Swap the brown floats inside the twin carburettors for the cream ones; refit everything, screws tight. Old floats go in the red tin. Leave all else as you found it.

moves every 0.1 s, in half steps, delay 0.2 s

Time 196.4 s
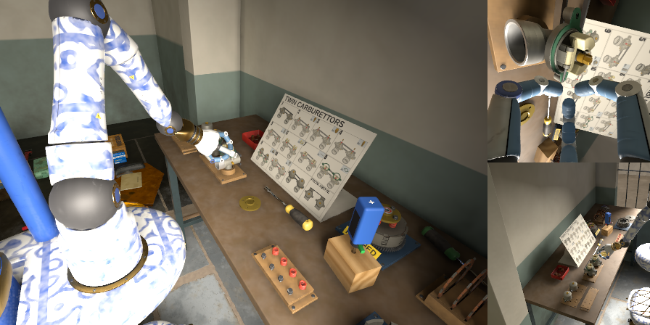C531 R494612452569561538565424503017t500483632i515508633m486508633e426505390

R492498515
R496498507
hold
R496496493
R493490483
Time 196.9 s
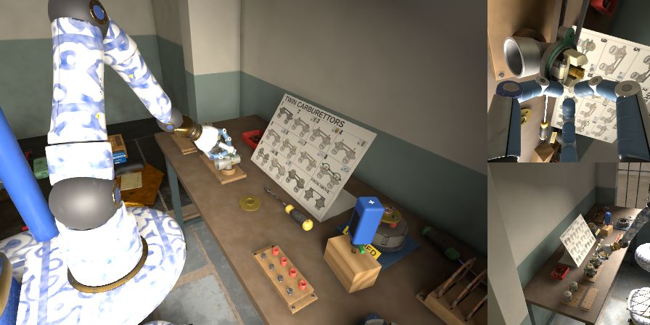C531 R492612456569562538565424504017t500484632i514508633m486508633e424506392

R492484477
R490482478
R492488486
hold
hold
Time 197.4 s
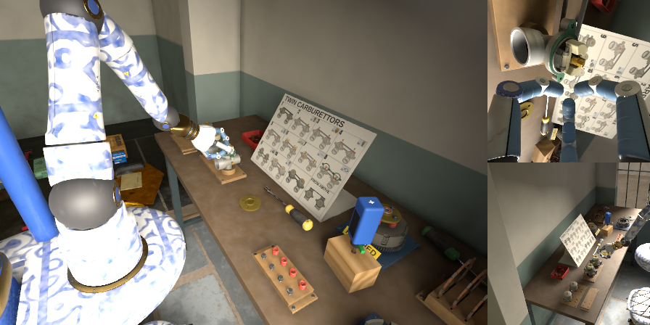C531 R490609451569562538565424504017t500484632i514508633m486508633e425503386

hold
R484494500506496507500
R468486503513490515500
R452478507521484523500
R441474519529480529500
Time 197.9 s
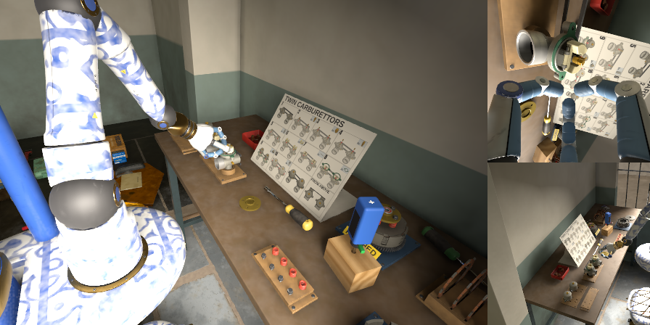C531 R486607451564563543569428503017t500484632i514508633m486508633e426500382

R442474537534478532500
R450476551536478533500
R462478558537476535500
R472478556532476533500
R484482540501480525500
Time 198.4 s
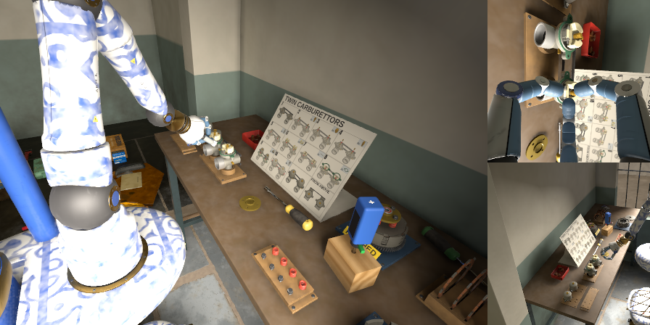C531 R471601463534560572587451499017t500484632i514508633m486508633e435497373

R496486524466486514500
R510486512452490505500
R517486508449490504500
R520486505448488506500
R519486503446486509500
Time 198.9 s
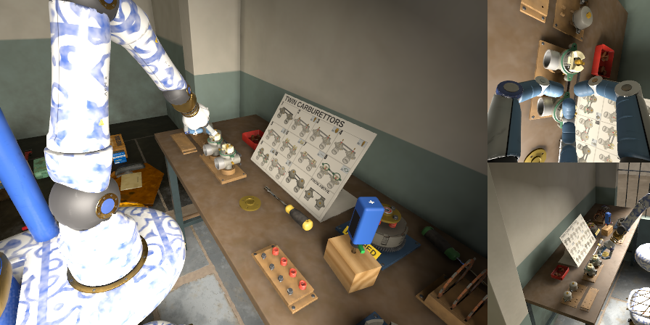C531 R470598469517580558592466520017t500484633i514508633m486508633e443497371

R519488503445486511500
R519490503446486513500
R519492503453486511500
R515494502461488509500
R511496501471492506500
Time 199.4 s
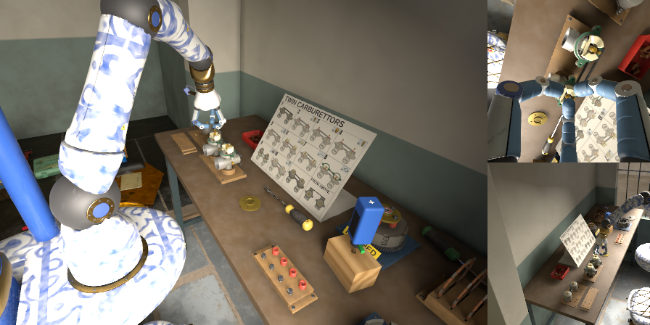C531 R476595469504599515590490543017t500484633i514508633m486508633e455506385

R506498500483496505500
R502500499492498502500
R501500498
hold
hold
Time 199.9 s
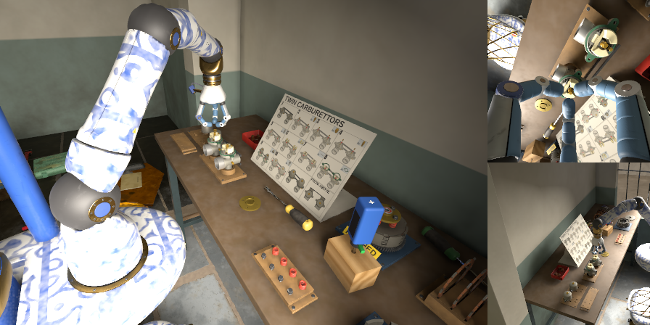C531 R477594469500600500588500548017t500484632i514508633m486508633e459512392

hold
Rt500495504i504503504m496502504
Rt500477514i520512514m480511514
Rt500457516i536521516m464521516
Rt500449510i545526510m454526510
Rt500461501i538522500m461522500
Rt500475497i523514497
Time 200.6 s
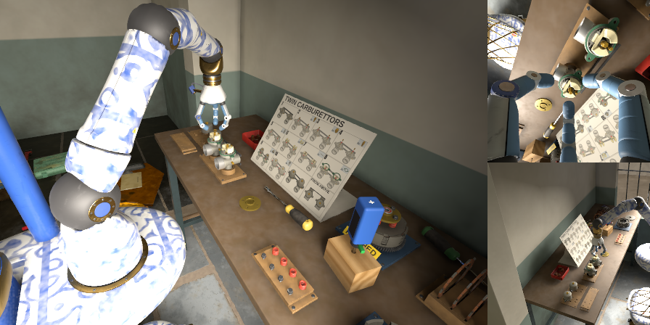C531 R477594469500600500588500548077t500452649i540523649m460523649e459512392

Rm490506497
Ri504502499
hold
B500502500
B500507500
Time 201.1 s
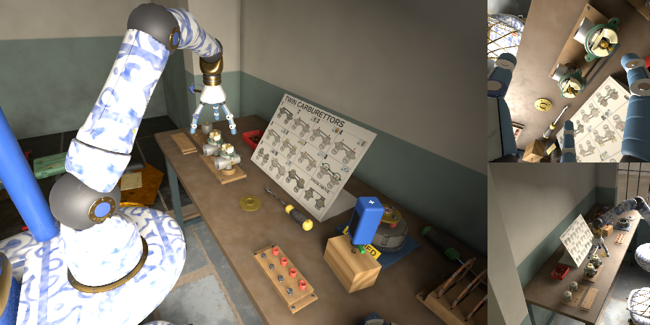C531 R477594469500600500588500548142t500418647i571541647m429541647e459512392

B501514500
B501520500
B501526500
B501531500
B501536500
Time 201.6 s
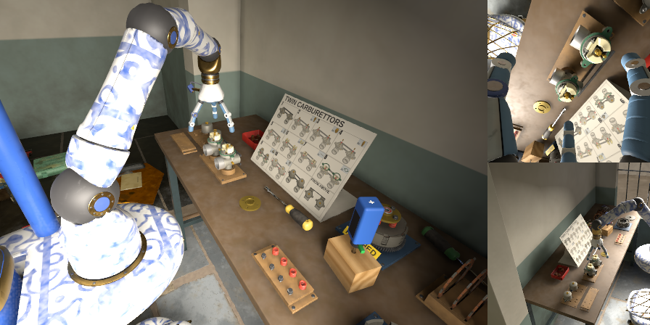C531 R474594475500600500588500548142t500418647i571541647m429541647e455512399

B501540500
B502543500
B502546499
B502548499
B502550500
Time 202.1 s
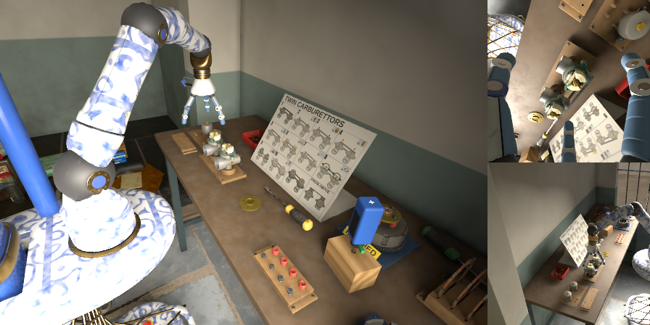C531 R464594494500600500588500548142t500418647i571541647m429541647e444511419

B502551500
B502551500
B502549500
B502548500
B502546500
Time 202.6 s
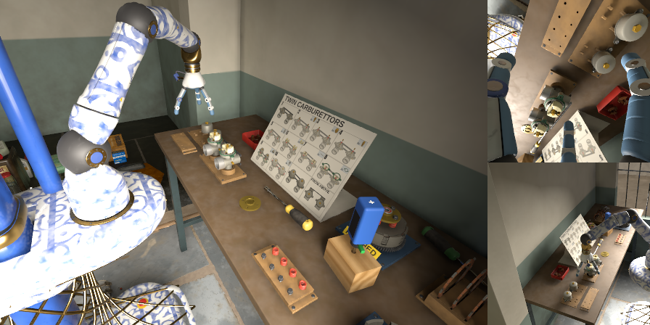C531 R451594518500600500588500548142t500418647i571541647m429541647e431512443

B501543500
B501539500
B501534499
B502529500
B501524500
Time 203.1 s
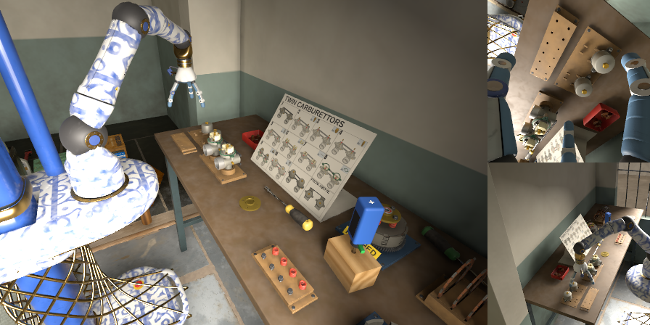C531 R440594539500600500588500548142t500418647i571541647m429541647e420512463

B501519500
B500513500
B500506500
hold
hold
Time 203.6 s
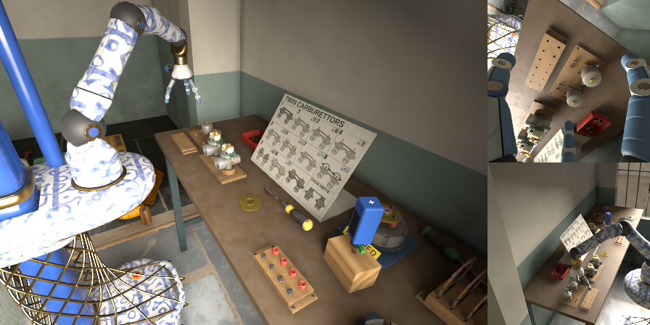C531 R435594548500600500588500548142t500418647i571541647m429541647e416512471

R500500500
hold
hold
R502500499t500501500
R511508495t500507500i495497500m505497500
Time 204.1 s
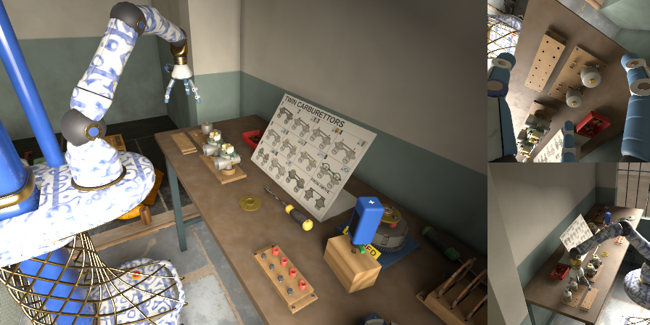C531 R435594548500600500588500548142t500418647i571541647m429541647e416512471

R524518489t500512500i490494500m510494500
R542532480t500511500i491495500m510494500
R557544474t500509499i491495499m509495499
R572556467500498500500t500506499i491495499m510495499
R581564463t500505500i491495500m510494500
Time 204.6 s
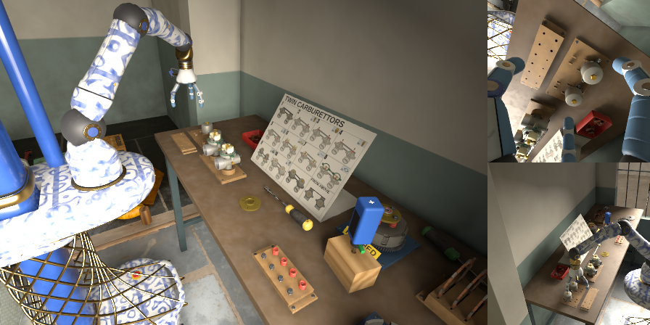C531 R444601544500600500588500548121t500431647i560534647m441534647e420513470

R582564460t500505500i490494500m511494500
R579562461t500507500i490494500m511493500
R566552469t500508500i490494500m510494500
R554540477t500508500i496498500m505497500
R535526484t500508500i496498500m503498500
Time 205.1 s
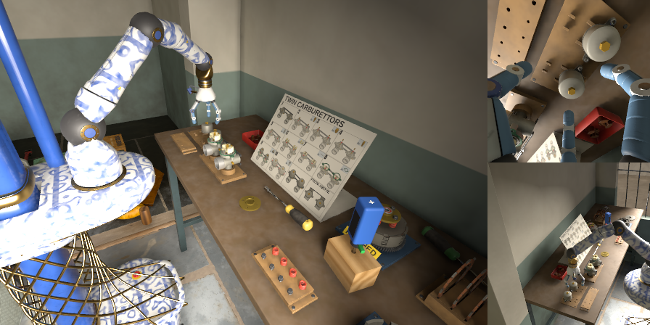C531 R465618534500600500588500548091t500441647i545526647m457525646e431519469

R520516490500498500500t500509500i497498500
R509508495t500499500i495497500m505498500
Rt500512499i480488496m519489496
Rt500504500i499500500m500500501
Rt500513498i491495498m508495498
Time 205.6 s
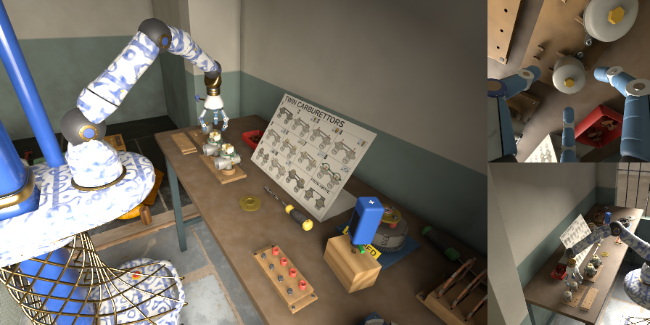C531 R470622532499600500587501549071t500451647i536521646m465520646e435522469

Rt500498500i509505501m491505501
hold
R500510500
R500526500
R500536500
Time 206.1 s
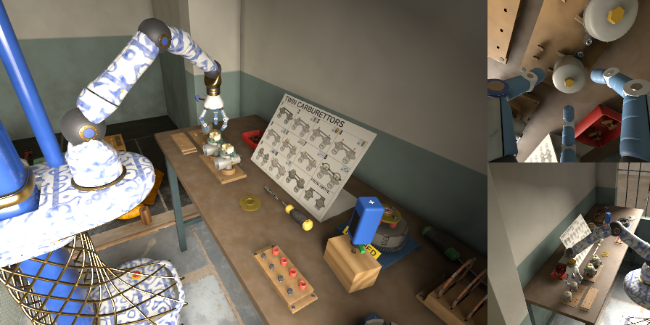C531 R470623532500600500587500549073t500455646i538522646m462522646e435522469

R498538501
R498534501
R500528500
R500518500
hold
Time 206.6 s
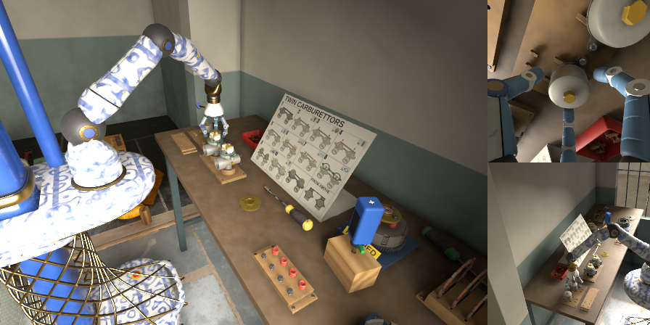C531 R470632532499600500587501549075t500454646i539523646m461522646e437526471

hold
hold
Rt500504500i496498500m504498500
Rt500510500i491495500m508495500
Rt500512500i490494500m510494500
Rt500508500i494496500m506496500
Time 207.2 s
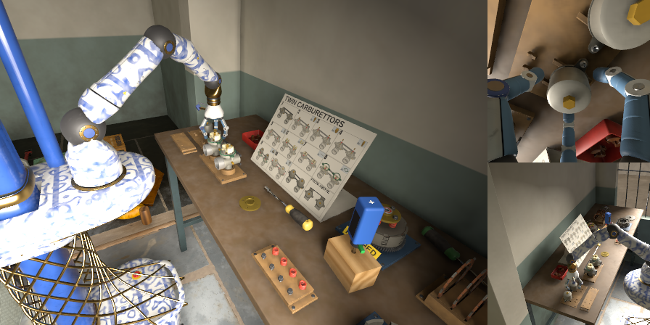C531 R470633532500600500587500549067t500458646i536521646m464521646e437526472

Rt500507499i491495498m510495498
Rt500517494i477487491m523487491
Rt500529487i464480479m536480479
Rt500530486i462479477m537479477
Rt500527488i464480479m535480479
R502496499t500526489i465481481m534481481
R502488499t500525489i466481481
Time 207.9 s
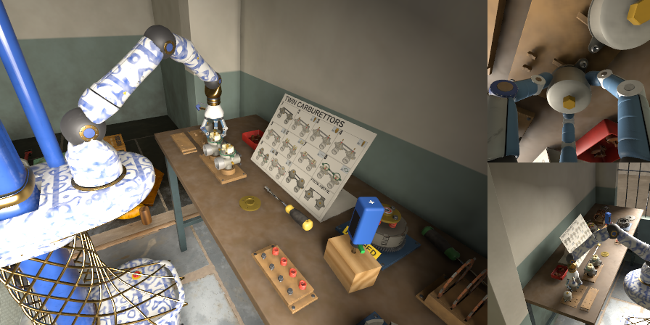C531 R470633532500600500587500549050t500468645i529516646m471516646e437526472

R499474498
R499460496i467482482m533482482
R497448490500502500500
R498436478
R497422459
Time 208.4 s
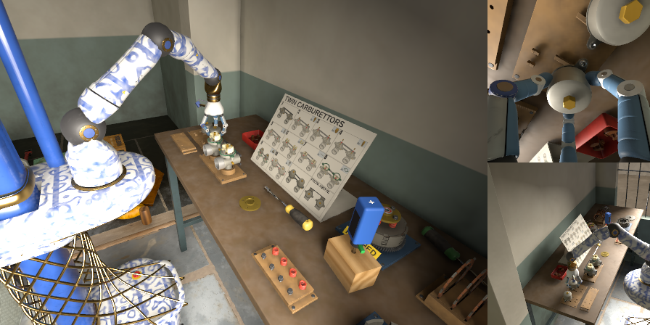C531 R470627531500600500587500549050t500468645i529516646m471517646e435522469

R496414441
R497412430
R507422419498502501500
R519444405
R529466396
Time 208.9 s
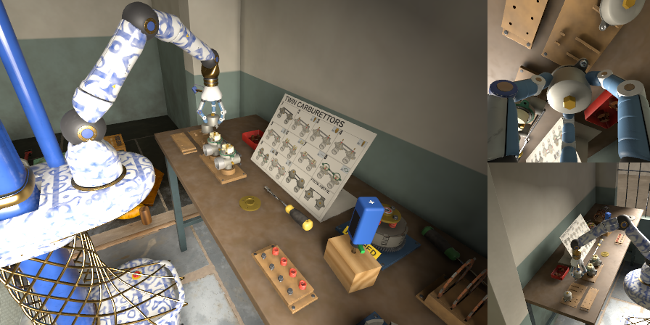C531 R470605517500600501588500548050t500468645i529516646m471517646e426507454

R536482392
R540492391e492484448
R542494391e495488452
R540494391
R536494399
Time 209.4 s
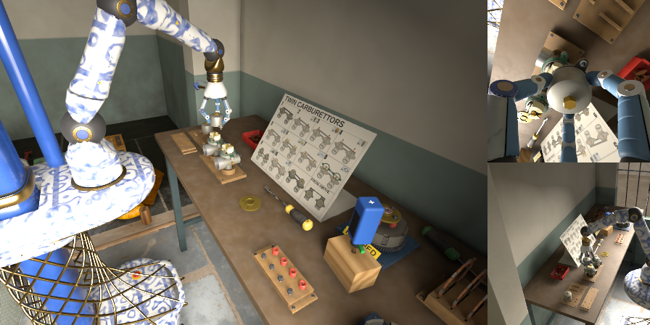C531 R479598489500600501588500548050t500468645i529516646m471517646e422501439

R532498412
R525508433
R518518453
R511526474
R507524488
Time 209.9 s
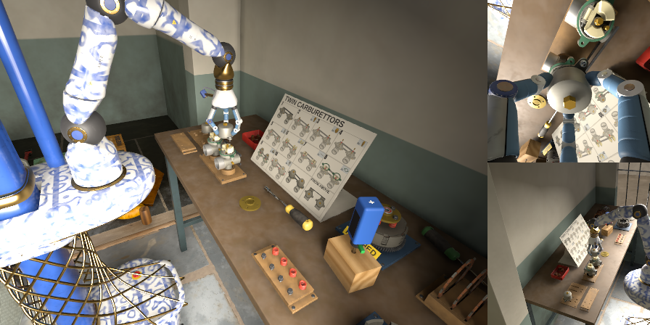C531 R487599466500600500588500548050t500468645i529516646m471517646e422500432

R503512495
Rt500524490i466483481
hold
hold
R499510498501500498500
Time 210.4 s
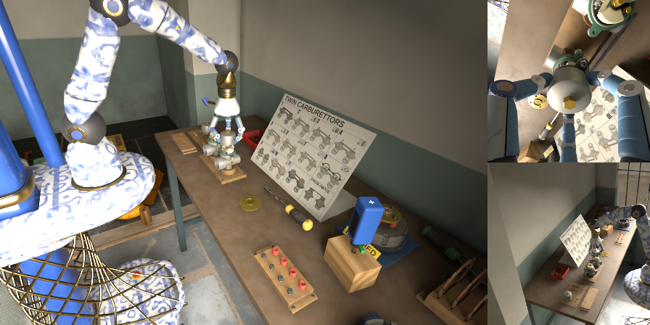C531 R489603463500600500588500548050t500468645i529517646m471517646e424501432

R498522499
R498526499
R500526500502500499500
R500518500
R500510500
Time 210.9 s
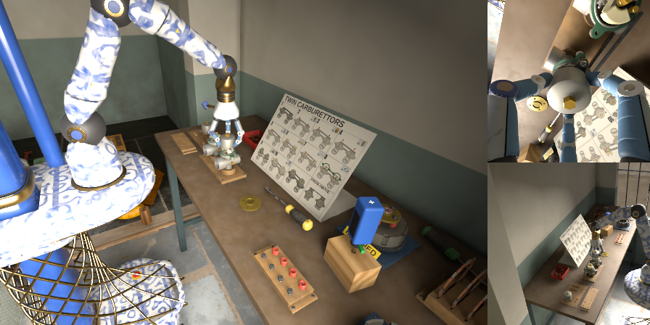C531 R488607463501600501588499548050t500468645i529517646m471516646e425501432

R500506500
R500504500
R499504498
R499504498
R500504500
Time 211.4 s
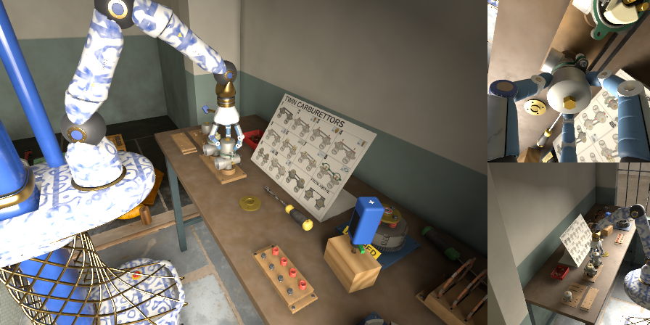C531 R488610463501600501588498548050t500468645i529517646m471516646e426502432

R500506500
R500508500
R500508500
Rm534483481
hold
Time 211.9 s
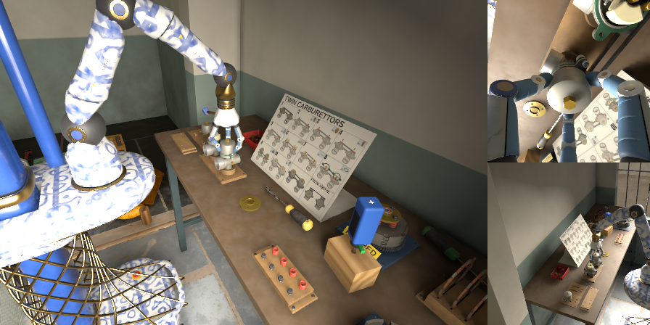C531 R488612463501600501588498548050t500468645i529517645m471516646e427502433

hold
hold
Ri466481481m535482481
Rt500513496i481490493m519490493
Rt500501500i499500500m501500500
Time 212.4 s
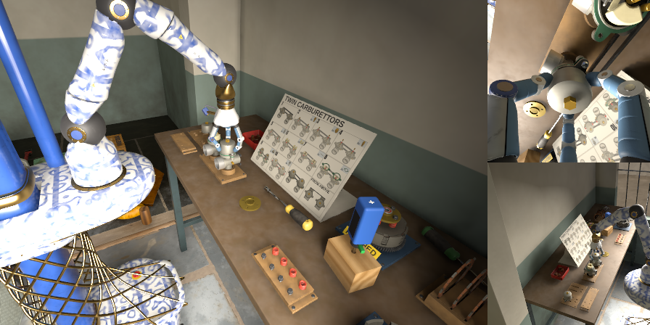C531 R488612463501600501588498547050t500468645i529517645m471516646e427502433

Rt500499500i500501500m499500500
R501504498t500498500i501500500m499500500
Rt500498500i501500500m499500500
R499502498t500498500i501501500m498501500
Rt500490500i507504500m493505500
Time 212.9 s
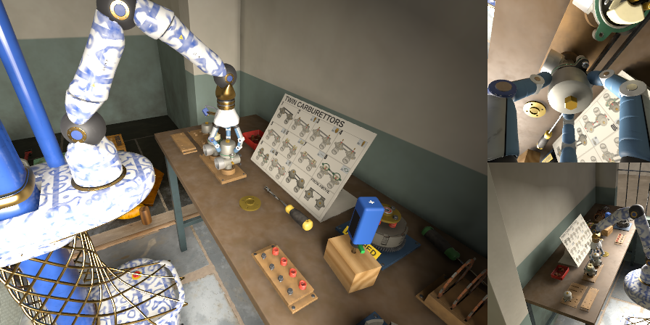C531 R489612463501600501588498548055t500466645i532518646m469517646e427502433

Rt500490501i509505500m492505500
Ri507504500
Rt500497501
Ri500500501
Rt500499500
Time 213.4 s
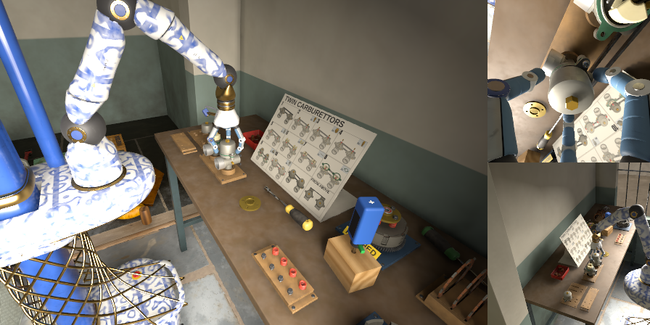C531 R488612462501600501588498548074t500455646i540523646m461522646e427502433

R500488500m499501501
R500470500
R499452502
R500438508
R498444530
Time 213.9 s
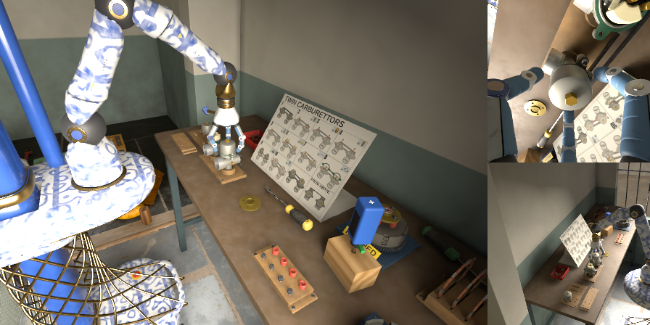C531 R488608463501600501588498548076t500454646i540523647m460523647e424501432

R495462566
R494478599
R493486618498500501500
R491490623
R485496625
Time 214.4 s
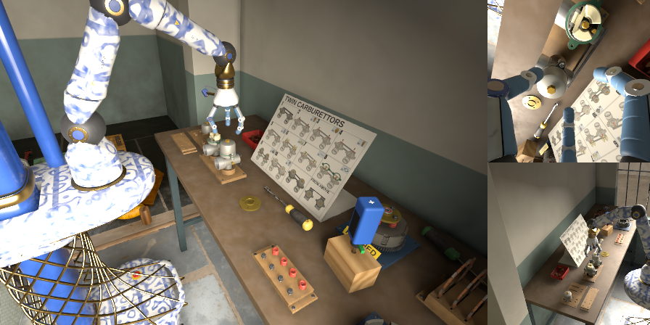C531 R487597479501600501588499548076t500454646i540523647m460523647e425502439

R478504622
R471516620
R464528616
R456538612502502501500
R450546605
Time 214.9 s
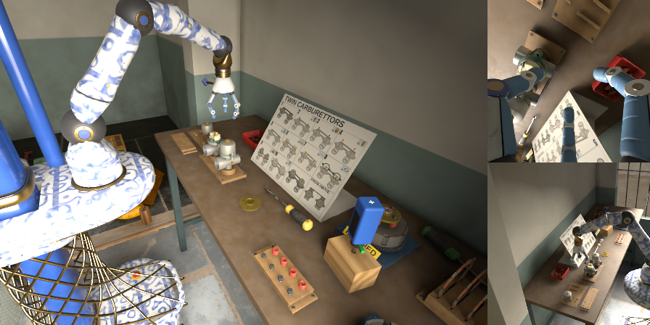C531 R481598513501600500588500547076t500454646i540523647m460523647e431511456

R446554598
R445560592e503544562
R444560588e501548562
R449554579
R458544564500500500500
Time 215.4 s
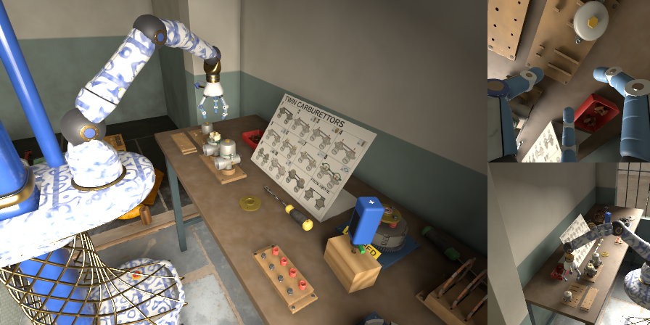C531 R467613540500600500588500547076t500454646i540523647m460523647e432523474

R471530545
R483518528
R492508515
hold
hold
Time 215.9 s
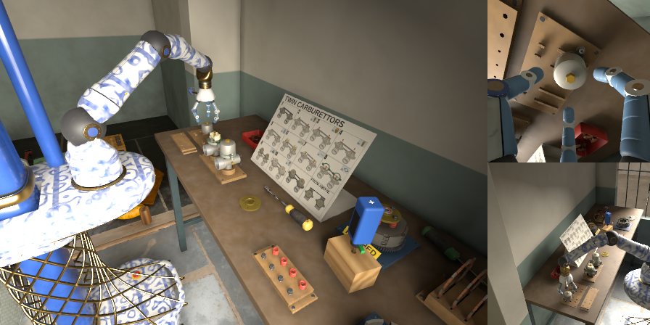C531 R458622553500600499589501547076t500454646i540523647m460523647e430531483

hold
hold
R500516500
R499532498500502500500
R498538499
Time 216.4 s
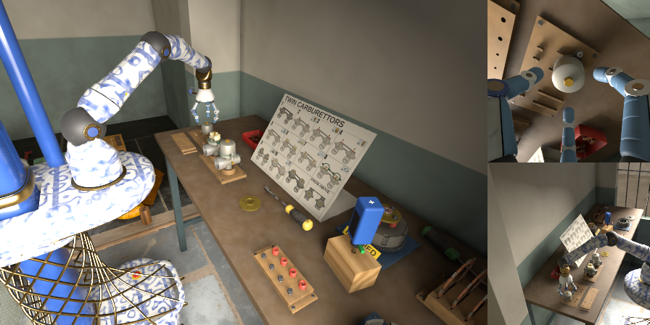C531 R458622554500600500588500547076t500454646i540523647m460523647e430532483

R498536501
R500534500
R502528499
R501516498
hold
